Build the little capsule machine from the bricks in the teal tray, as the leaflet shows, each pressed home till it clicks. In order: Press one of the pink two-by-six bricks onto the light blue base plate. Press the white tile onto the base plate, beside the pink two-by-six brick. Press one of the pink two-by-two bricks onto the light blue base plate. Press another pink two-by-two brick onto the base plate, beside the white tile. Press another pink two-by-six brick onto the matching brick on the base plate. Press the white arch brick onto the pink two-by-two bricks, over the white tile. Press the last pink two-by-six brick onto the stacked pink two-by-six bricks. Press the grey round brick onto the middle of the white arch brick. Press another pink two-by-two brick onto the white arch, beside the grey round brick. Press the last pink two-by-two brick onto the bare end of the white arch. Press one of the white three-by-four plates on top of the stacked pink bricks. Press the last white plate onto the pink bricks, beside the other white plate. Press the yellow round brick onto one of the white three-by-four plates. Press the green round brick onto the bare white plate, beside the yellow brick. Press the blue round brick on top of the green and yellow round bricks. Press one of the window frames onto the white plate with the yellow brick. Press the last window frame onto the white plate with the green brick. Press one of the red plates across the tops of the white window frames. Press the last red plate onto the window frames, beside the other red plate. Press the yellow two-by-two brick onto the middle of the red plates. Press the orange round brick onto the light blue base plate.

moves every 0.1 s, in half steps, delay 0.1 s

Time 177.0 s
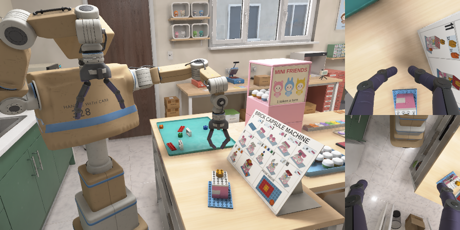C519 R441553424500600500580500560126t500426646i500574647e385490432 L551630504501600501598499482019t500518646i500483646e532541547

L490510627500502500500
L478510623500502500500
L467510614502504501500
L466508591
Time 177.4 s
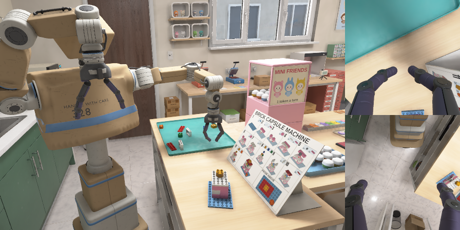C519 R441553424500600500580500560126t500426646i500574647e385490432 L548633531501600500598499480019t500518646i500483646e524547572

L470504564e463514553
L471502555e466504545
L471502553500502500500e465496544
L456506567e450488555
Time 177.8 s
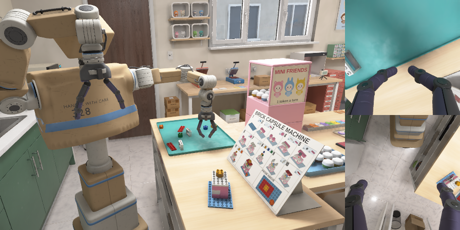C519 R441553424500600500580500560126t500426646i500574647e386490431 L542635546501600500598499479019t500518646i500483646e515552587

Re502502504 L437508588e428474565
L423508597500502500500e415456563
L417508598499504502500e407448557
L417508598
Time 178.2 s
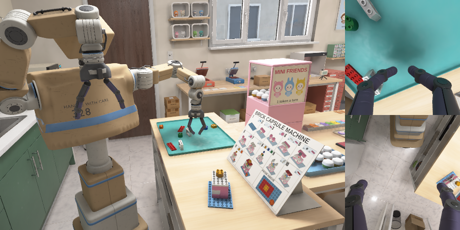C519 R440553425500600500580500560126t500426646i500574647e385490432 L527637565501600500597499477019t500518646i500483646e499546600

L421508593500502500500
L426508585500502500500
L436506575e412492522
L451504556e442492511
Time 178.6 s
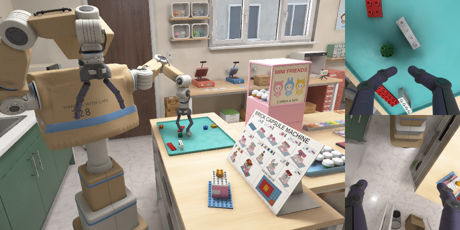C519 R440553424500600500580500560126t500426646i500574647e386490432 L511639585501600500597499476019t500518646i500483646e477539609

L469502534e476480500
L483500517e495482497
hold
hold
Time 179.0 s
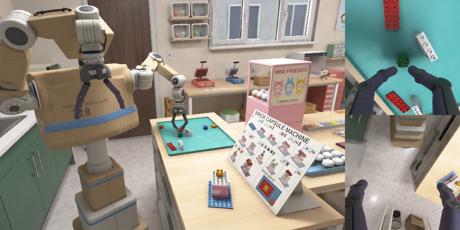C519 R440553424500600500580500560126t500426646i500574647e386490432 L505640592500600500597500476019t500518646i500483646e468535610

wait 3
L498498499
L500498500
hold
L498496499
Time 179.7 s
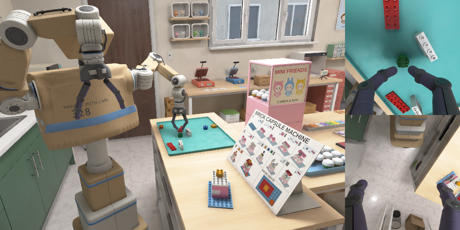C519 R440553424500600500580500560126t500426646i500574647e386490432 L506640591500600500597500476019t500518646i500483646e468535610

hold
L497498501
L497508501500502500500e514500497
L497522501e521500498
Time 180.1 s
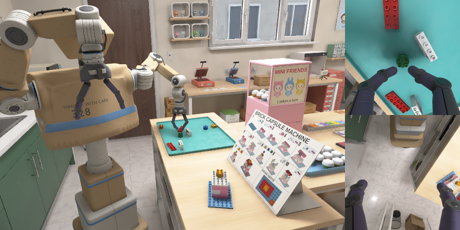C519 R440553424500600500580500560126t500426646i500574647e386490432 L506641591500600500597500475019t500518646i500483646e469535610

L497526501e521506498
L497522501t500498500i500502500
L497516501t500495500i500504500
L497510501i500504500
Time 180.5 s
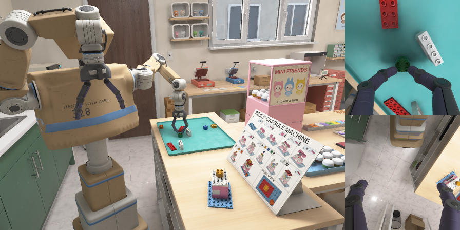C519 R441553424500600500580500560126t500426646i500574647e386490432 L506646591500600500597500475017t500517646i500483646e472536610

L497504501t500495500i500505500
Lt500495500i500505500
Lt500495500i500505500
Lt500495500i500499500
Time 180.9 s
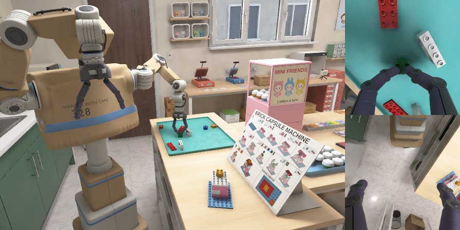C519 R440553424500600500580500560126t500426646i500574647e386490432 L506648591500600500597500475007t500511646i500487647e473538610

Lt500498499i500504498
Lt500493497i500512495
Lt500488494i500521491
Lt500485492i500524488
L497494501i500524488
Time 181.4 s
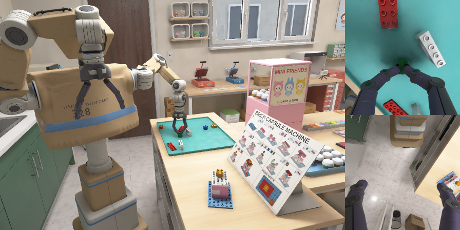C519 R440553424500600500580500560126t500426646i500574647e386490432 L506648591500600500597500475006t500510646i500487647e473538610

L498484499t500488494i500520491
L502474490t500493497i500514495
L511470466t500494497i500512495
L520476443
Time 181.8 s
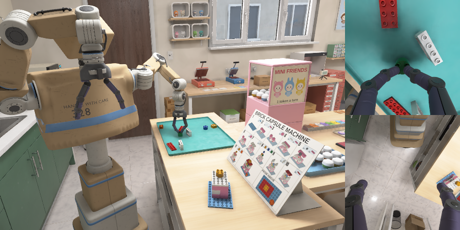C519 R440553424500600500580500560126t500426646i500574647e386490432 L506645590500600500597500475006t500510646i500487647e472536609

L524484431
L526492428e563516483
L526494428e566524478
L526494428500498500500e570520473
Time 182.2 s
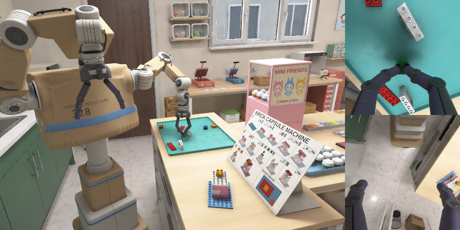C519 R441553424500600500580500560126t500426646i500574647e386490432 L512642574500600500597500475006t500511646i500488647e487537605

L525494425e571520469
L525494425e570522463
L527494426500498500500e567522459
L527494426e564524457
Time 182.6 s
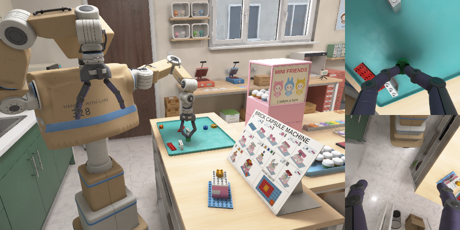C519 R441553424500600500580500560126t500426646i500574647e386490432 L518641560500600500597500476006t500511646i500488647e498541600

L524492427
L524490424498498499500
L521492427
L523490426
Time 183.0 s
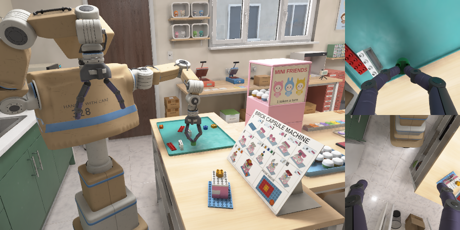C519 R441553424500600500580500560126t500426646i500574647e386490432 L524640544500600500597500477006t500511646i500488647e512546590

L520488426500498500500
L518486425
L518486425
L516484424501498498500
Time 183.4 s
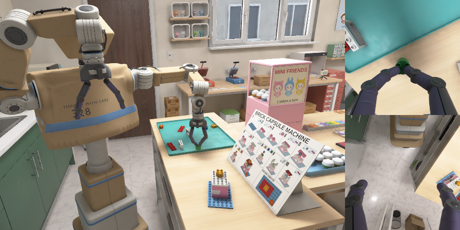C519 R441553424500600500580500560126t500426646i500574647e385490432 L530638526499600500598500478006t500511646i500488647e524551572

L514482424
L513482426e527502426
L512480423498498499500e524490424
L511478425e519482428
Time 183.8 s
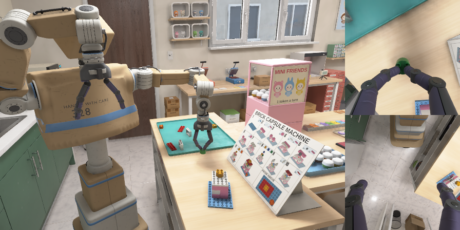C519 R441553424500600500580500560126t500426646i500574647e385490432 L534635511500600500598500479006t500511646i500488647e529552560

L510478426e515476425
L507478427501498498500e510470422
L506474424e504468417
L506474424498498499500e498468423
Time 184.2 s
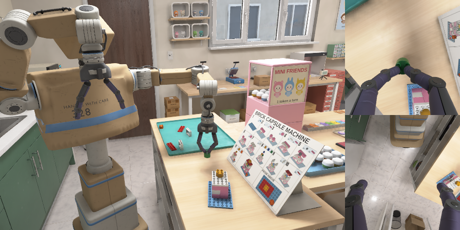C519 R441553424500600500580500560126t500426646i500574647e385490432 L536631494500600500598500481006t500511646i500488647e532547544

L505474426e492464424
L504474427e485464419
L503472426e482464421
L504474427498498499500e475468420
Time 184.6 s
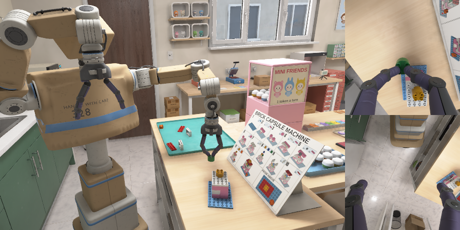C519 R441553424500600500580500560126t500426646i500574647e386490432 L538626477500600500598500482006t500511646i500488647e531539527

L505474426e469474415
L505474426
L506478424498498499500
L505488430501498498500t500493497
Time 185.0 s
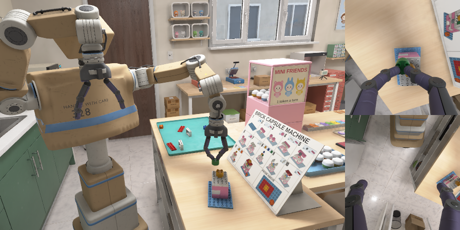C519 R441553424500600500580500560126t500426646i500574647e386490432 L540621461500600500599500483006t500511646i500488647e525533510

L502498441t500492497i500513495
L499506456t500491496i500514494
L499514473t500493497i500511495
L498514489
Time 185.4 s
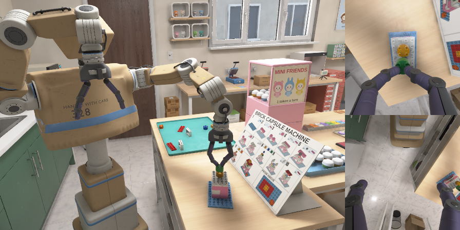C519 R441553424500600500580500560126t500426646i500574647e386490432 L542621447500600501599500484006t500511646i500488647e515538492

L497508498
hold
L496498502498500499500
hold
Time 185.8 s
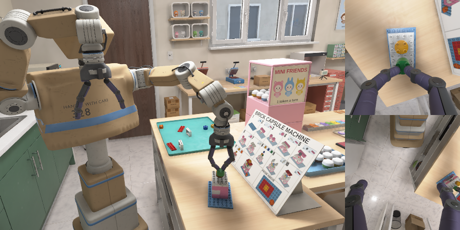C519 R441553424500600500580500560126t500426646i500574647e386490432 L542623446500600501599500484006t500511646i500488647e514539491

hold
L495496504
hold
L495498504500498500500
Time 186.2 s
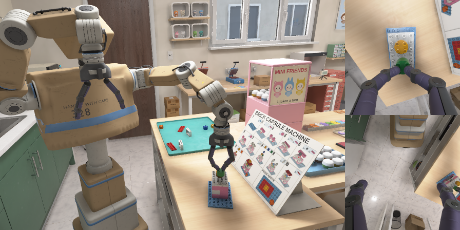C519 R441553424500600500580500560126t500426646i500574647e386490432 L542623446500600500599500484006t500511646i500488647e515539491

L495500507502496501500
L495504507
L495512504
L494518505
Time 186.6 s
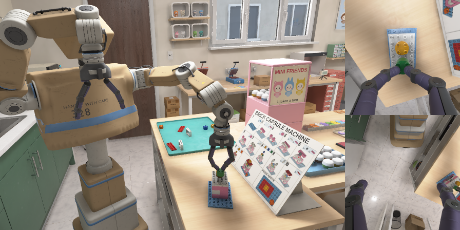C519 R441553424500600500580500560126t500426646i500574647e386490432 L542624446500600501599500485006t500511646i500488647e514539491

L495520507501498498500
L497514505
L495508504500500500500
L495506504
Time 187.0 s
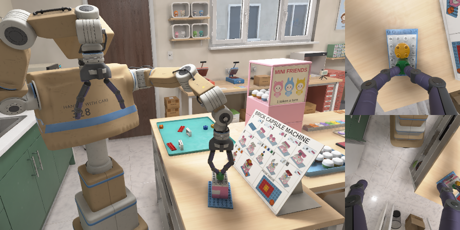C519 R441553424500600500580500560126t500426646i500574647e386490432 L542629447500600501599500486006t500511646i500488647e515542491

L495506504
L496510502
L496520502i500512495
L495520504t500491496i500514494
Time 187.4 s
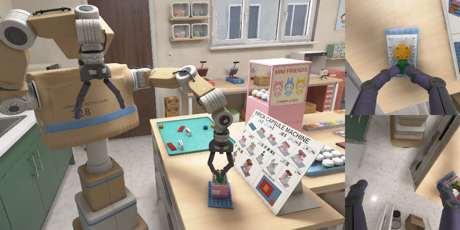C519 R440553424500600500580500560126t500426646i500574647e386490432 L542631446500600501599500486006t500511646i500488647e514544491

L495514504t500490496i500517493
Lt500488495i500519492
Lt500486494i500521491
Li500523490
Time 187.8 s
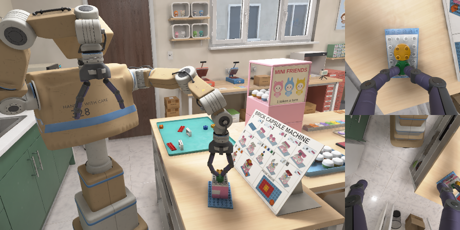C519 R440553424500600500580500560126t500426646i500574647e386490432 L542631447500600501599500486006t500511646i500488646e514544491

L496512502t500488495i500519492
L496510502t500496498i500509496
L496504502t500503500i500500499
L495498504t500505500i500497500
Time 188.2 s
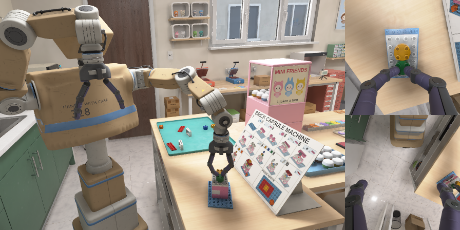C519 R440553424500600500580500560126t500426646i500574647e386490432 L542631447500600501599500486006t500511645i500487646e514544490

L496482509t500506501
L498466520t500508501i500495501
L503474556500496500500t500504501
L505494594500492500500
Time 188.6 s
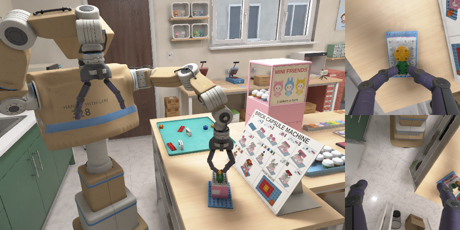C519 R441553424500600500580500560126t500426646i500574647e386490432 L543628449500600501599500486017t500518646i500484646e517541493

L510510619499488502500i500499500
L510518629499486502500t500499500e547502618
L507522629500486500500
L502522630502484501500
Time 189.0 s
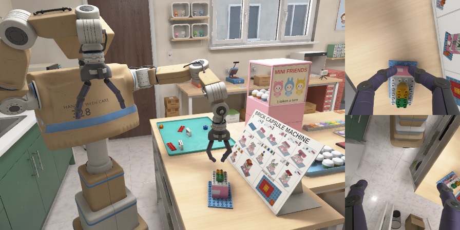C519 R441553425500600500580500560126t500426646i500574647e386490432 L546632479501600500600499497019t500518646i500483646e531540526

L500520629502484501500
L500518629502482501500
L499518631502482501500
L496516631502482501500
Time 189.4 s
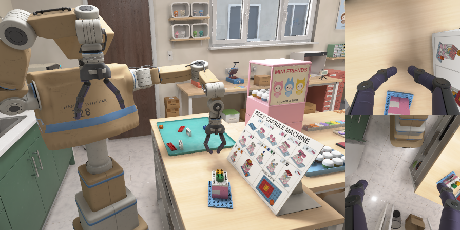C519 R441553424500600500580500560126t500426646i500574647e385490432 L546636507500600500599500510018t500518646i500482646e531544553

L498514633500480500500
L501510632500480500500
L502506630500482500500
L505504630502482501500
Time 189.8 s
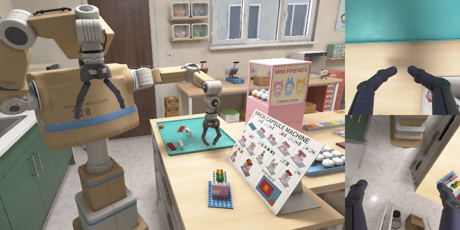C519 R441553425500600500580500560126t500426646i500574647e385490432 L546639533500600500597500523018t500518646i500482646e524549573

L506502631502480501500e446508574
L509500631503480499500e452490559
Re507502505 L512498630501482498500e456474545
L513496628501482498500e463474533
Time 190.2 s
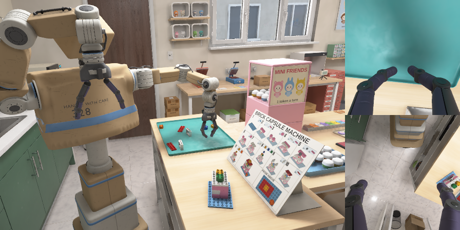C519 R441553424500600500580500560126t500426646i500574647e386490432 L548640562499600499593501537018t500518646i500482646e511551590

L512494630501482498500e470478525
L509496631501484498500e477488518
L505498630501484498500e486496510
L502498630501484498500
